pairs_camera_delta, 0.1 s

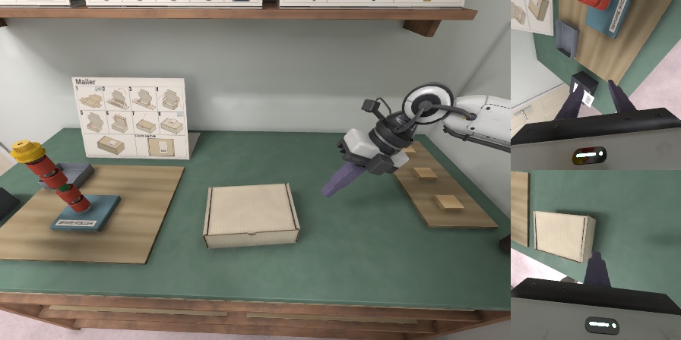R 183 52 508, -38 62 68, 92 22 31, 0. L -659 102 434, -34 26 90, 40 91 -11, 60. Base. Camera 539, 0 -72 -69

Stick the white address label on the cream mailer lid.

R: position x=+0 y=-1 z=+0 rotation rx=+0.0 ry=+0.4 rz=+0.3 | L: position x=-61 y=+0 z=+1 rotation rx=+2.5 ry=+0.0 rz=+11.1
